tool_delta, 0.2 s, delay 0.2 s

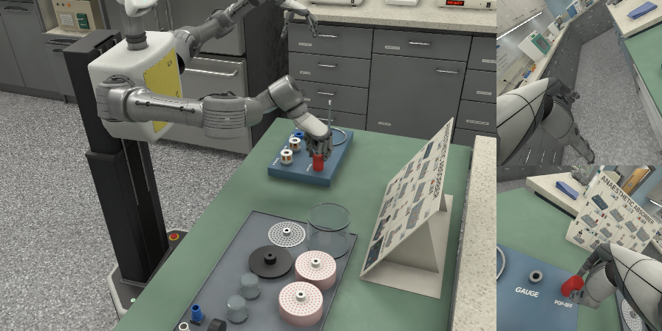R 163 859 1300, 0 100 2, 80 1 -60, 16, tips 15 29 134, 16 74 135, 7 49 68, -12 47 60. L 153 679 1890, -1 100 0, -100 -1 -5, 104, tips 9 10 133, 25 -112 135, 7 -113 135, -11 -113 131. Base. Camera 954, -4 56 83, 100 7 0

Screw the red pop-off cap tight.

R503499500499499585485t501512497i502489497m500499500r500500500 L499500501500500500500 B500500500
